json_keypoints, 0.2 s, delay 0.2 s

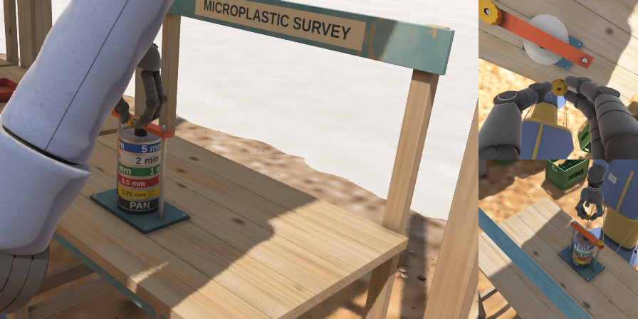R 595 89 273, 0 0 -100, 29 -96 0, 21, tips 0 -23 176, 15 20 178, -15 21 178. Base. Camera -196 -837 652, 74 58 -36, 64 -76 9
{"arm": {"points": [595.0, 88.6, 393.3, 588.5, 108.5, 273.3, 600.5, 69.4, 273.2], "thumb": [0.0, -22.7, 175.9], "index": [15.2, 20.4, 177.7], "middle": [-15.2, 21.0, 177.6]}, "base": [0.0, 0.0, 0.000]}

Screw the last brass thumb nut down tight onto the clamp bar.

{"arm": {"points": [621.8, 63.6, 406.2, 612.5, 73.1, 286.3, 630.7, 54.2, 286.2], "thumb": [0.0, -12.1, 172.2], "index": [15.2, 12.4, 175.3], "middle": [-15.2, 12.2, 174.8]}, "base": [-0.1, 0.0, 0.000]}
